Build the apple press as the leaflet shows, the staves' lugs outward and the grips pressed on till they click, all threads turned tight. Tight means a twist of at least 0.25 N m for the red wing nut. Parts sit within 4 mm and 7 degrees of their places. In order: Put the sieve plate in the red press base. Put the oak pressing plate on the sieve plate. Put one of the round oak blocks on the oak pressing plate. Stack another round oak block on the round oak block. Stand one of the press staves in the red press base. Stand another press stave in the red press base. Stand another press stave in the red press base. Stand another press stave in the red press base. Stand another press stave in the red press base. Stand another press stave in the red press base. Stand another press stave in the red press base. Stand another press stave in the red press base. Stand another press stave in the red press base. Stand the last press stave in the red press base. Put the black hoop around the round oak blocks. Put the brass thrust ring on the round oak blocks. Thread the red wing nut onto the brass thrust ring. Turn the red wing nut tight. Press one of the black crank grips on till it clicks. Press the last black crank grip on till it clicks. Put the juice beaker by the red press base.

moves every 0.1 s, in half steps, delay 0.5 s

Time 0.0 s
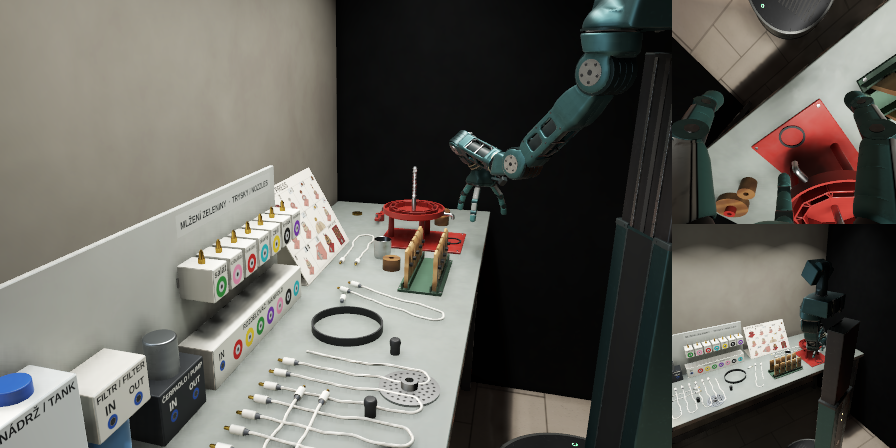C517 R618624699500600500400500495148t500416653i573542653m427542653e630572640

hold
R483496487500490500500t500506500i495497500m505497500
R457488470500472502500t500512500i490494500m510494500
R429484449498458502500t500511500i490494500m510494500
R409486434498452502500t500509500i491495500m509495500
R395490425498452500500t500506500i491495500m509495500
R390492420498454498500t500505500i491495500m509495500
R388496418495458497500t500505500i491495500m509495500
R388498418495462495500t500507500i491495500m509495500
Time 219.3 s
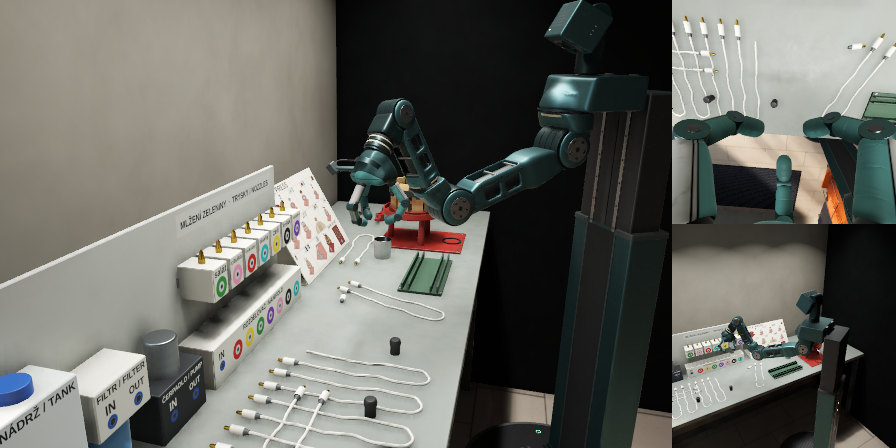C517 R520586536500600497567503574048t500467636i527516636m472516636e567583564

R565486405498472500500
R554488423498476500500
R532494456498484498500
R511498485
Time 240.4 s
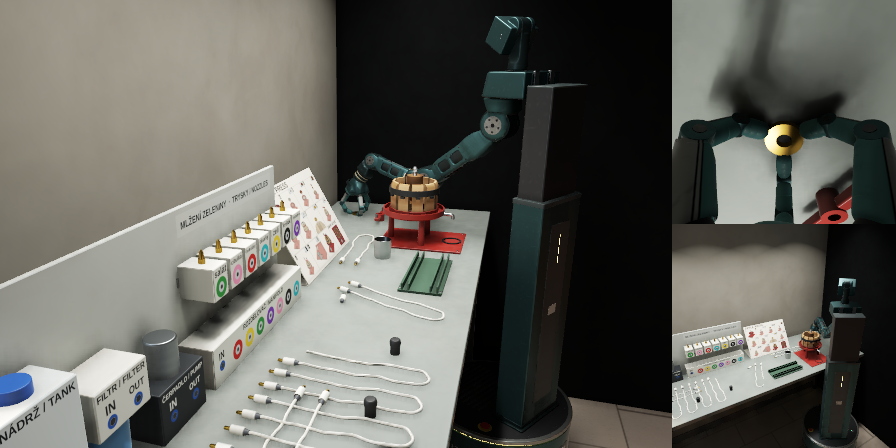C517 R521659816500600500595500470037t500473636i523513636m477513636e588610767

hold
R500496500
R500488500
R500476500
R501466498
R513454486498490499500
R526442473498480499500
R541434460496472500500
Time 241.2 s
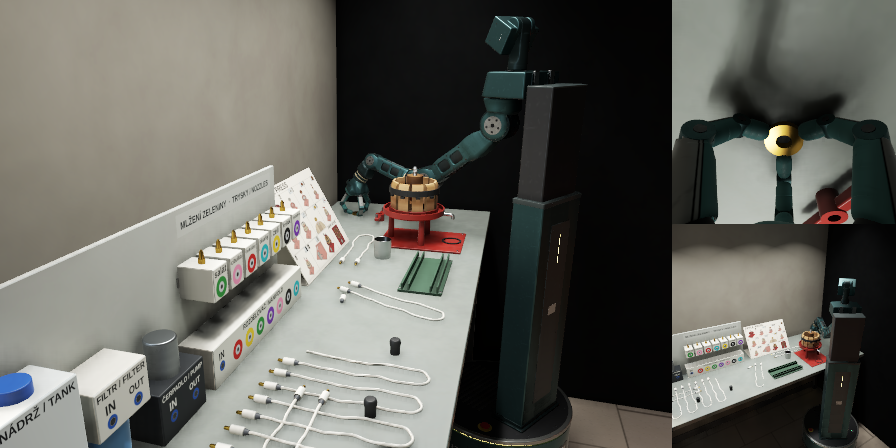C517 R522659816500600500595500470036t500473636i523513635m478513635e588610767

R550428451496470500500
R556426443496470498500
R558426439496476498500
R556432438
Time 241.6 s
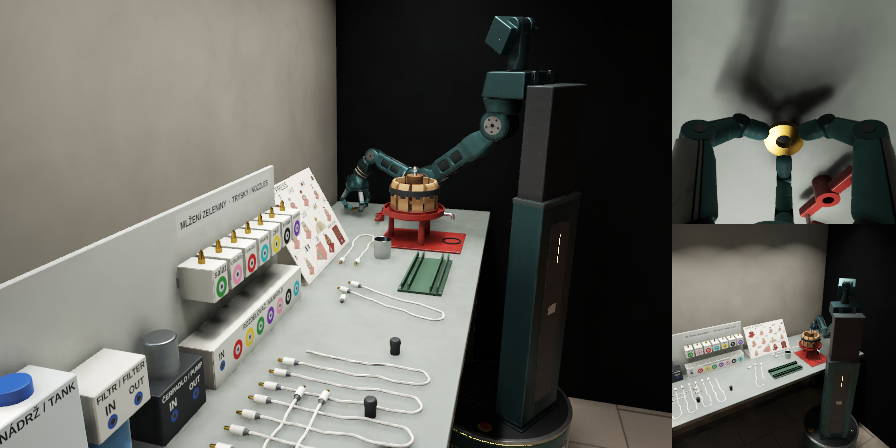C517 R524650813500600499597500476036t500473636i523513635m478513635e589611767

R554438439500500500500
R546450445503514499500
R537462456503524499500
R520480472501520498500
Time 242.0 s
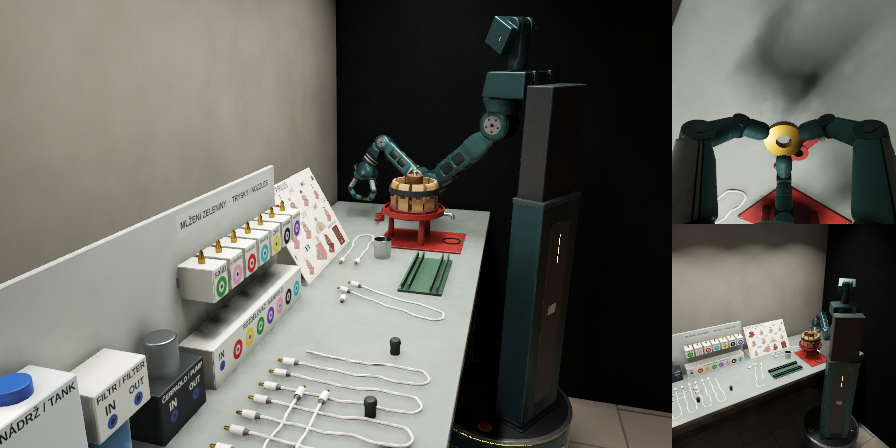C517 R533637803500600498600500494036t500473636i523513635m478513635e592615766

hold
hold
hold
R500498500
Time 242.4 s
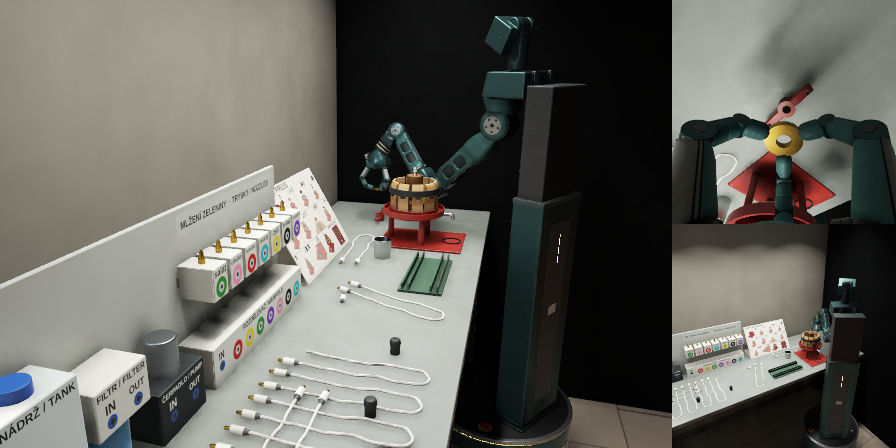C517 R544625792499600500600500491036t500473636i523513635m478513635e594618762

R500492500
R500482500e500484500
R500472500e503472499
R500462500e504462497
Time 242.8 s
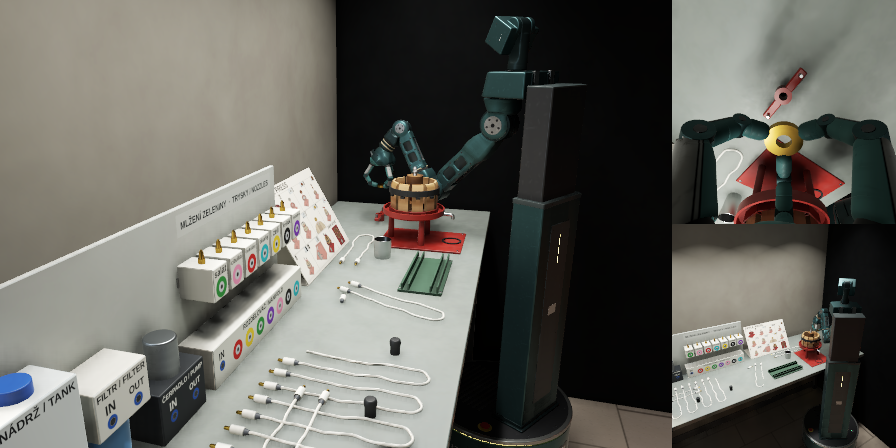C517 R545624790500600500599500484036t500473636i523513635m478513635e593618761

R500454500e500456500
R500444500e496450503
R500442500e496450505
R500448500e497454501
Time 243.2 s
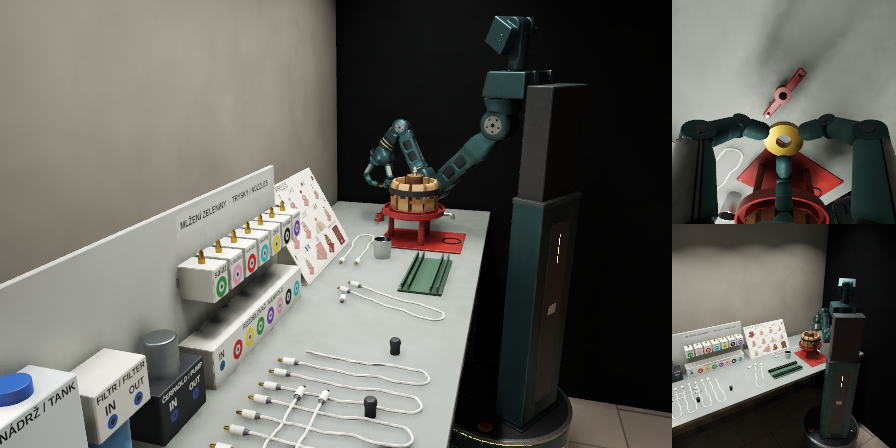C517 R545621790500600500599500484036t500473636i523513635m478513635e593615762

R500454500e500456500
R501456498e501458498
R501458498e503458499
R500458500i493495497m507495496e503458499
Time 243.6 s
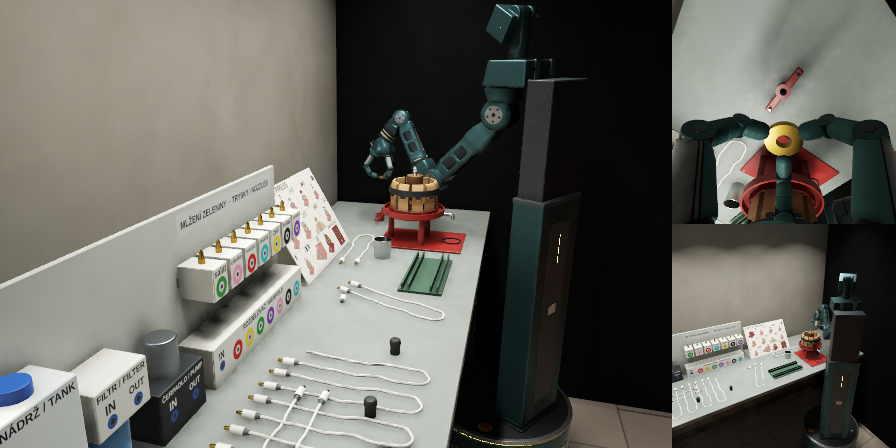C517 R545611790500600500599500484036t500473636i523513635m478513635e592605762

R500456500e500456500
R502458501e500458500
R500456500e500458500
R500456500e500458500
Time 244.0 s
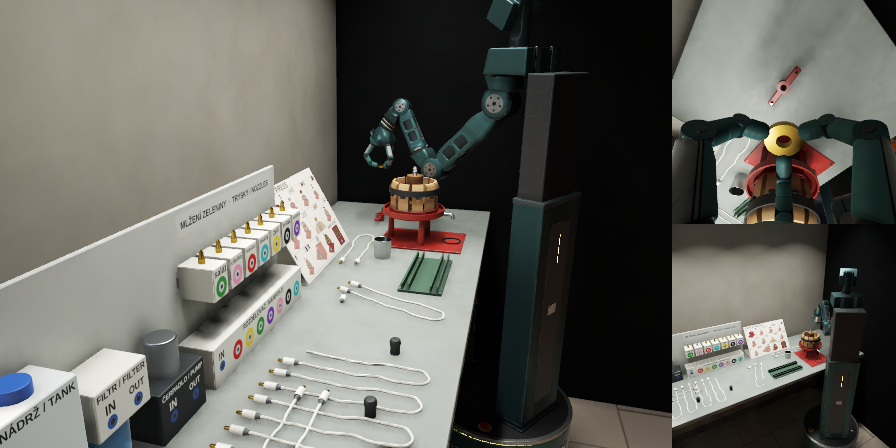C517 R545601790500600500599500484036t500473636i523513635m478513635e592596762

R500458500e501458498
R500458500e501458498
R500454500i493495496m507495496e500456500
R500454500e500456500
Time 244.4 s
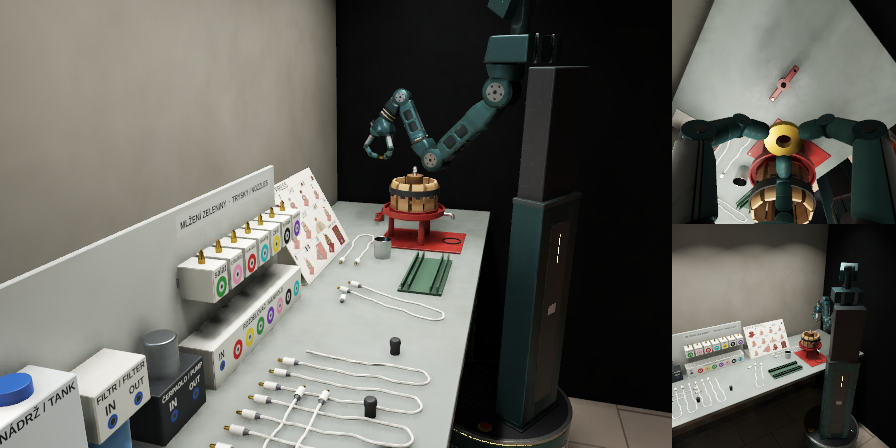C517 R545593790500600500599500484036t500473636i523513636m478513635e592587762

R500456500i493495496m507495496e501458498
R500458500i493495496m507495496e501458498
R500460500i493495496m507495496e503460499
R500468500i493494496m507495496e506464496
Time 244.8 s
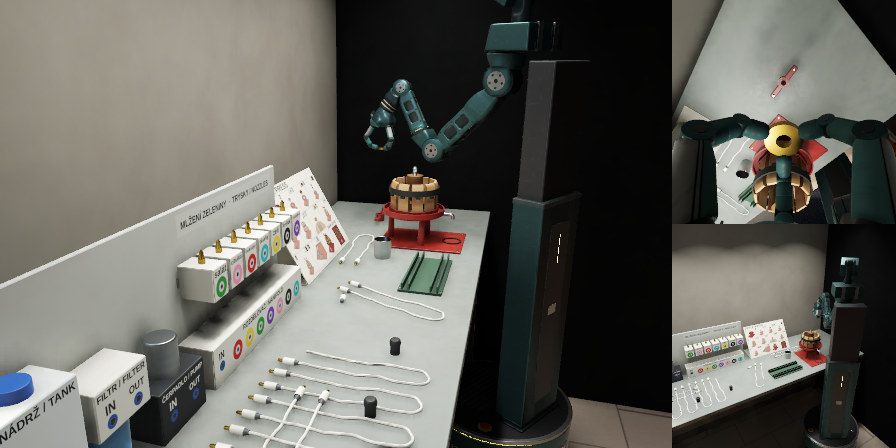C517 R545584790500600500599500484036t500473636i523513636m478513635e592578762

R500478500i493494496m507495496e506474496
Ri493494496m507495496
Ri493494496m507495496
Ri493494496m507495496
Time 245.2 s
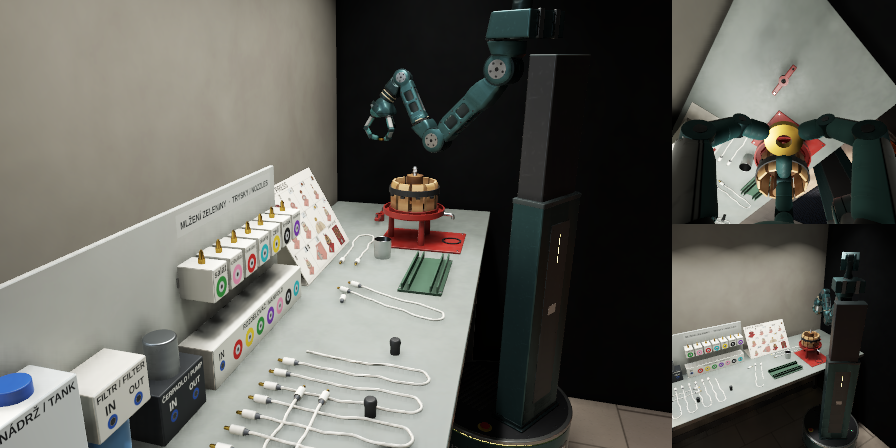C517 R545575790500600500599500484036t500473636i523513636m478513635e593569762

Ri493494496m507495496
Ri493494496m507495496
Ri493494496m507495496 B499500499
Ri493494496m507495496 B495500490
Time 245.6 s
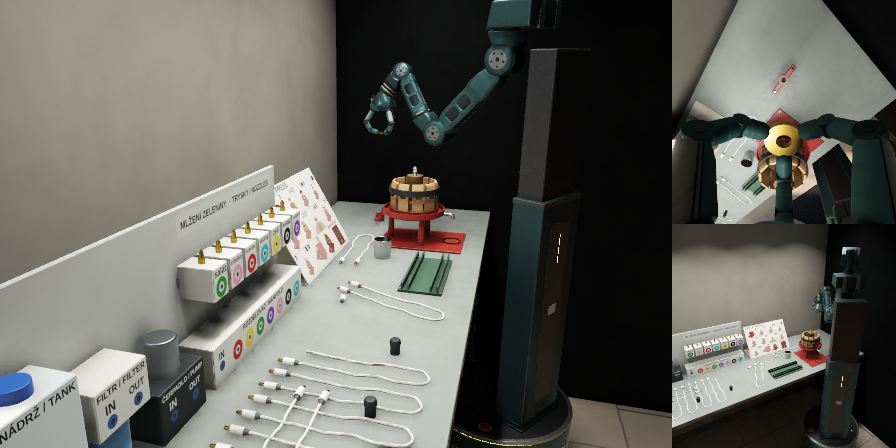C517 R545571790500600500599500484036t500473636i523513636m478513635e593566761

Ri493494496m507495496 B487500474
R504498500i493494496m507495496 B478501455
Ri493494496m507495496 B470502440
R510494496i493494496m507495496 B467502433
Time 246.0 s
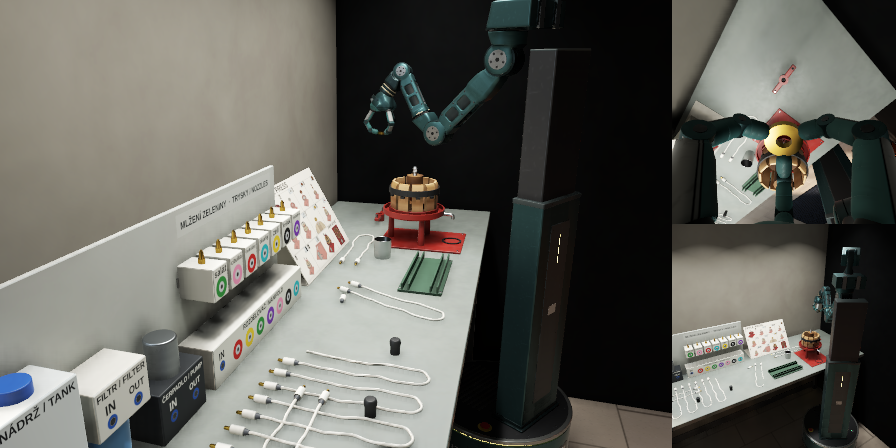C517 R545571790500600500599500484036t500473636i523513636m478513635e593566761

R508494496i493494496m507495496 B466502434
Ri493494496m507495496 B470502441
Ri493494496m507495496 B476501453
Ri493494496m507495496 B485501471
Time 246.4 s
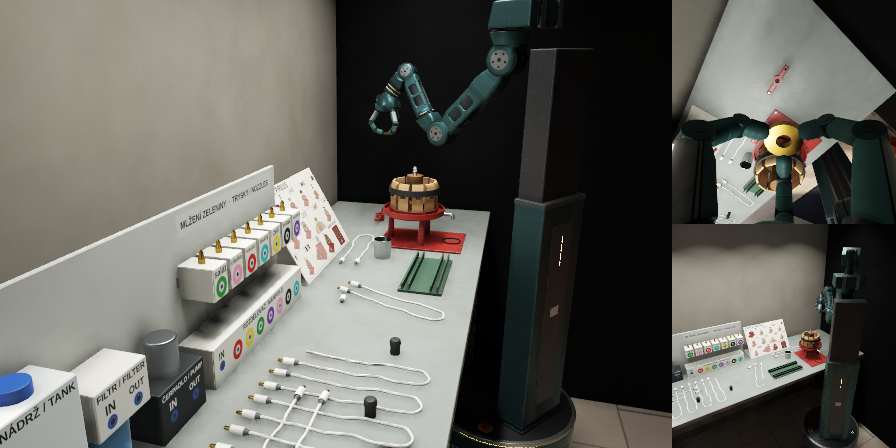C517 R555572794501600499597499476036t500473636i523513636m478513635e604566761

R493504505i493494496m507495496 B494500489
R493502503i493494496m507495496
Ri493494496m507495496
R498500502i493494496m507495496
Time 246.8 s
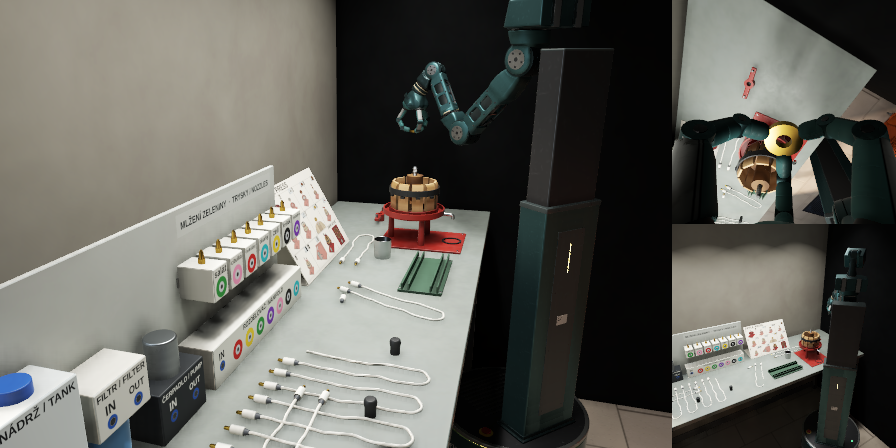C517 R582571798500600500591500459036t500473636i523513636m478513635e621566758

Ri493494496m507495496
Ri493494496m507495496
Ri493494496m507495496
Ri493494496m507495496
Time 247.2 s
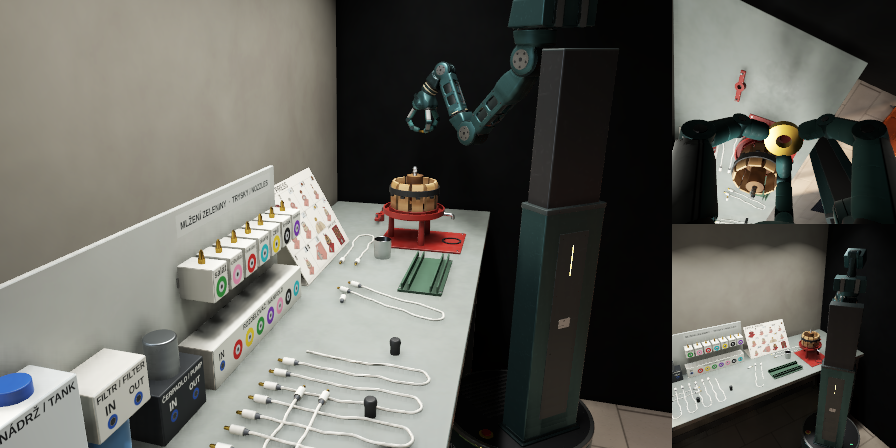C517 R586571799500600500590500456036t500473636i523513636m478513635e623566757

Ri493494496m507495496
Ri493494496m507495496
R500500498i493494496m507495496
R488508472500492500500i493494495m507495496
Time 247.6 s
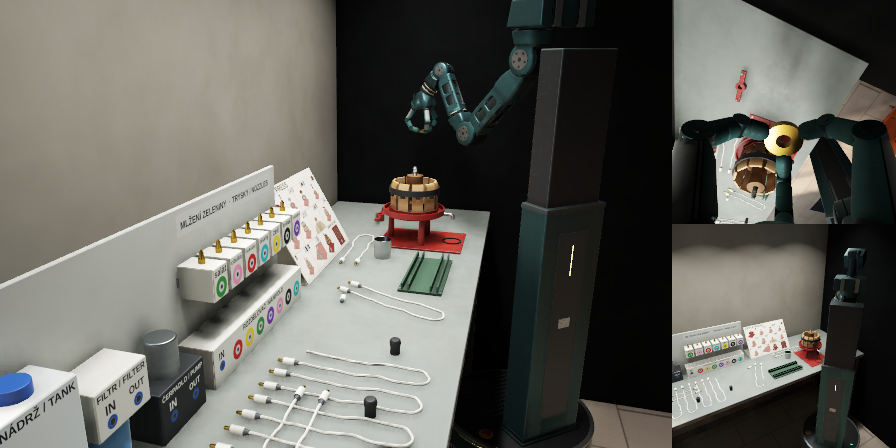C517 R585571799500600500590500456036t500473636i523513636m478513635e623566757

R473522437500480502500i493494495m507495496
R457534405500466502500i493494496m506495496
R450540388500458500500i494494496m507495496
R445542379500452498500i494494496m507495496
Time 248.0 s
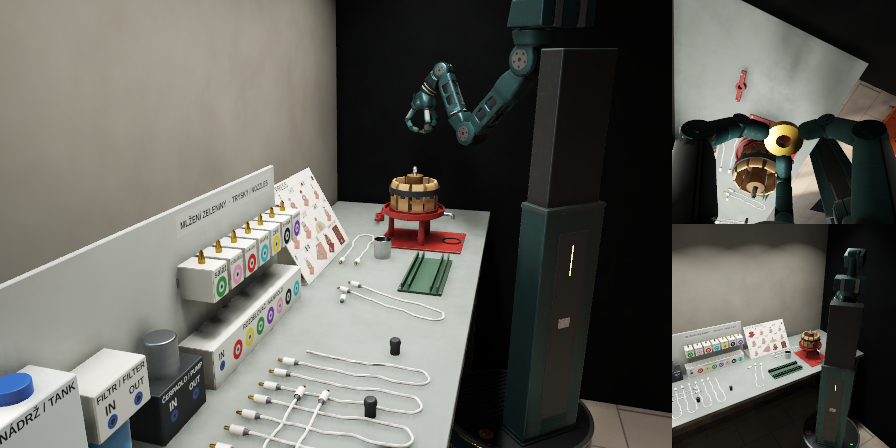C517 R585571799500600500590500456036t500473636i523513636m478513635e623566757

R447544377500450498500i494494496m506495496
R454538388500452500500i494494496m506495496
R461532403500458502500i494494496m506495496
R475520436500472502500i494494496m506495496
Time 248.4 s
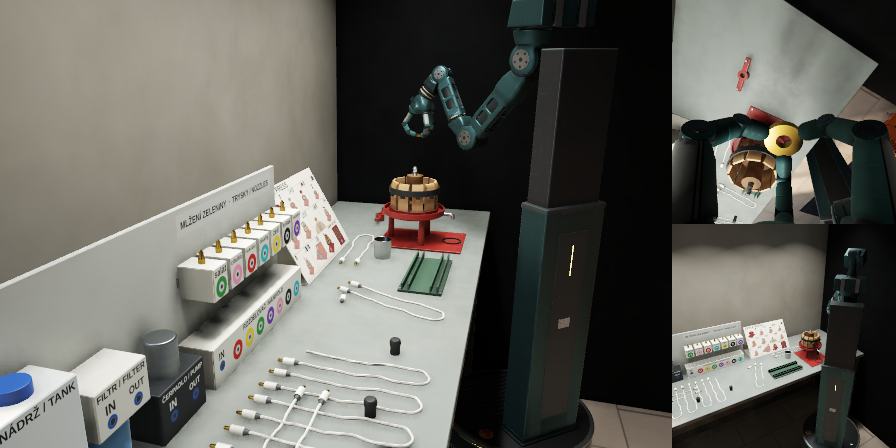C517 R578577782499600500597500475036t500473636i523513635m478513635e621572747

R488510468498486502500i494494496m506495496
R497504492i494494496m506495496
R500502500498498500500i494494496m506495496
Ri494494496m506495496
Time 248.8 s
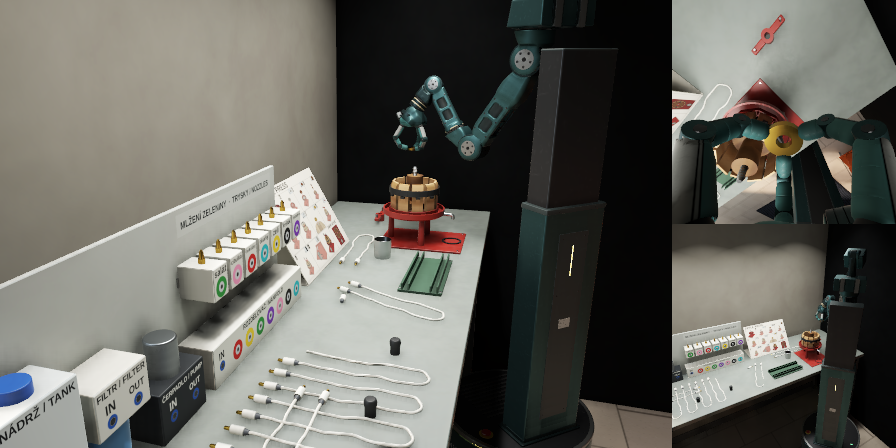C517 R568586759500600501600500509036t500473636i523513635m478513635e620577734

R500498500500500500500i494494496m506495496
Ri494493496m506495497
R501498478i494493496m506495497
R503500448i494493496m506495497
